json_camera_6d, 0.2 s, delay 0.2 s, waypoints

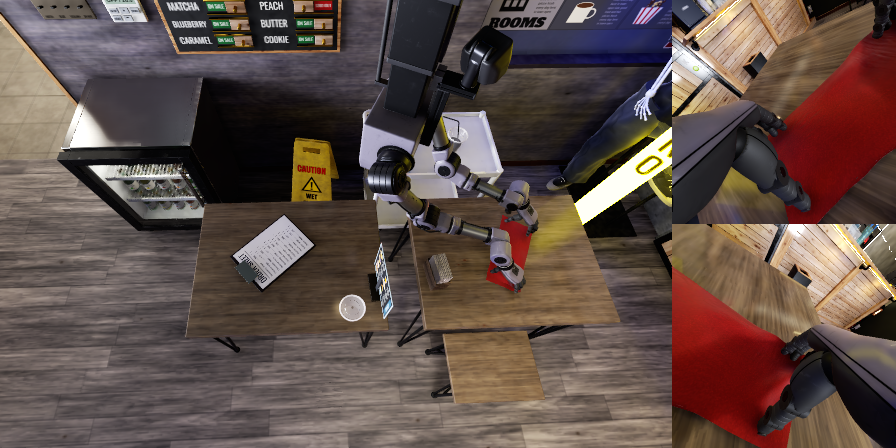R 732 227 1510, -2 44 90, 90 39 -17, 94, tips 15 -8 124, 25 101 126, 5 101 125, -16 101 121, -39 99 105. L 842 12 1619, -2 44 90, -82 -52 24, 94, tips 15 8 124, 25 -101 126, 5 -101 125, -16 -101 121, -39 -99 105. Base. Camera 2200, 2 -45 -90
{"right": {"position": [0.732, 0.227, 1.510], "rotation": [0.426, -0.808, 0.407, 0.905, 0.389, -0.174], "gripper": 0.094, "thumb": [0.015, -0.008, 0.124], "index": [0.025, 0.101, 0.126], "middle": [0.005, 0.101, 0.125], "ring": [-0.016, 0.101, 0.121], "little": [-0.039, 0.099, 0.105]}, "left": {"position": [0.842, 0.012, 1.619], "rotation": [-0.577, 0.729, -0.369, -0.817, -0.524, 0.241], "gripper": 0.094, "thumb": [0.015, 0.008, 0.124], "index": [0.025, -0.101, 0.126], "middle": [0.005, -0.101, 0.125], "ring": [-0.016, -0.101, 0.121], "little": [-0.039, -0.099, 0.105]}, "base": [0.000, 0.000, 0.000]}

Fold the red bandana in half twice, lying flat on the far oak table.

{"right": {"position": [0.731, 0.229, 1.515], "rotation": [0.426, -0.807, 0.410, 0.904, 0.394, -0.164], "gripper": 0.093, "thumb": [0.015, -0.006, 0.125], "index": [0.026, 0.101, 0.126], "middle": [0.005, 0.101, 0.125], "ring": [-0.016, 0.101, 0.121], "little": [-0.039, 0.098, 0.105]}, "left": {"position": [0.842, 0.015, 1.624], "rotation": [-0.577, 0.729, -0.368, -0.816, -0.529, 0.231], "gripper": 0.094, "thumb": [0.015, 0.008, 0.125], "index": [0.025, -0.101, 0.126], "middle": [0.005, -0.101, 0.125], "ring": [-0.016, -0.101, 0.121], "little": [-0.039, -0.098, 0.106]}, "base": [0.000, 0.000, 0.000]}
